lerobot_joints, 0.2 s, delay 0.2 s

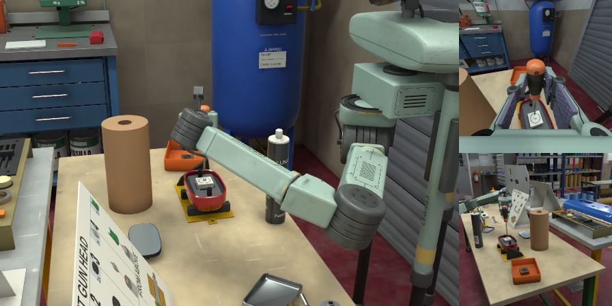R joints -67 88 73 113 21 66 64, 600 -136 250, -25 -93 -26, -96 26 0, 30. Torso joints 621. Base. Camera 805 1086 690, -20 -90 -39, -98 21 1
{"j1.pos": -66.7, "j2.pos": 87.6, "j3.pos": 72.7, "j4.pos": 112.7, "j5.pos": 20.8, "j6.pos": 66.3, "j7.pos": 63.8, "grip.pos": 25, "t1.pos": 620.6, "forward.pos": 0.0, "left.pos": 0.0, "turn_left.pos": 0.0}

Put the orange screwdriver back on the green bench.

{"j1.pos": -78.3, "j2.pos": 91.3, "j3.pos": 73.0, "j4.pos": 126.5, "j5.pos": 24.4, "j6.pos": 46.5, "j7.pos": 55.3, "grip.pos": 0, "t1.pos": 619.5, "forward.pos": -0.1, "left.pos": -0.1, "turn_left.pos": 0.0}
